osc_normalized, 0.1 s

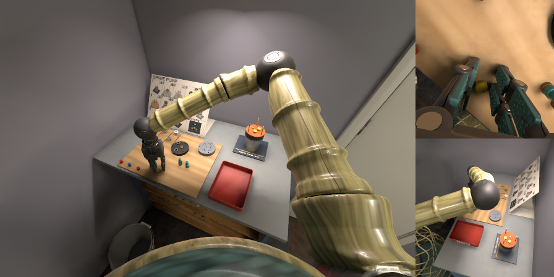R 637 103 912, 0 -1 -100, -4 -100 1, 27. Base. Head -13 43. Camera 131 -19 1522, 71 -17 -68, -23 -97 0

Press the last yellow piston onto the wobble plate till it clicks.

[0.000, 0.000, -0.004, 0.000, 0.000, 0.000, 0.83, 0.000, 0.000, 0.000, 0.000, 0.000]
